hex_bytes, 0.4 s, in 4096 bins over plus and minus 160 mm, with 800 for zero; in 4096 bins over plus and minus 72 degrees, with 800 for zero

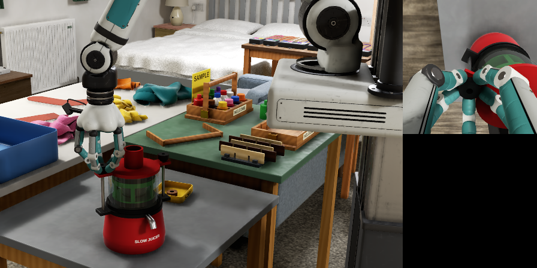R -216 493 1290, 0 100 0, 99 0 10, 24, tips 0 -19 147, 18 -5 147, 11 17 146, -13 16 146, -19 -7 146. Base. Camera 712, 1 31 95, 100 -3 0

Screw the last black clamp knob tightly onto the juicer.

8027F67FA8018027E0D398007C580E8427F481882282E8177D28388187C27E2818800800800
